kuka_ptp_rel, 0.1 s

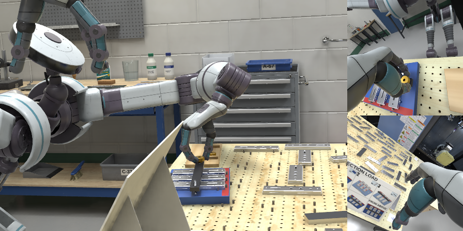R joints 32 116 32 52 112 -92 -22, 562 -810 443, 0 0 -100, 100 0 0, 119, tips 21 -14 152, 30 130 154, 6 130 155. L joints 130 30 -81 95 130 -90 -74, 635 -21 71, 0 -2 -100, 81 59 -1, 19, tips 21 -38 153, 33 -77 154, 8 -79 154. Torso joints 273. Camera 944 -1650 521, -22 96 -19, 97 22 -6

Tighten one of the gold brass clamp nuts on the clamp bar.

R: PTP_REL {A1 0.06, A2 0.02, A3 0.00, A4 0.03, A5 -0.01, A6 -0.03, A7 0.04}
L: PTP_REL {A1 0.08, A2 -2.06, A3 -0.10, A4 -1.56, A5 0.00, A6 -5.04, A7 -7.03}
L: GRIP(4.6)
